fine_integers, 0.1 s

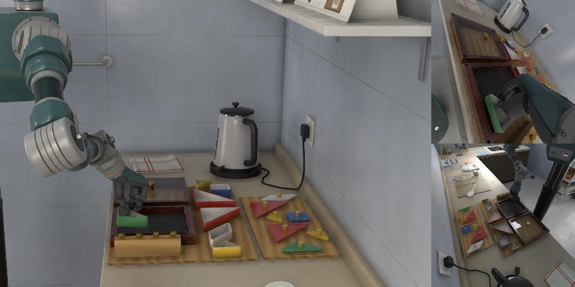R 262 -139 81, 2 -1 -100, 90 44 1, 0, tips 15 42 123, 24 53 125, 6 54 124, -10 43 56, -22 42 51. Base. Camera -150 -1790 744, 35 90 -27, 93 -36 2
26221,-13916,8067,16544,26467,-35,0,1497,4179,12325,2413,5252,12487,573,5369,12434,-994,4294,5586,-2197,4227,5086,0,0,0

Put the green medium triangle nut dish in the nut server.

26642,-13953,7655,16146,26369,337,0,2242,8073,9879,1817,3052,11287,430,3505,11224,-1006,4318,5576,-2163,4227,5076,8,-1,0
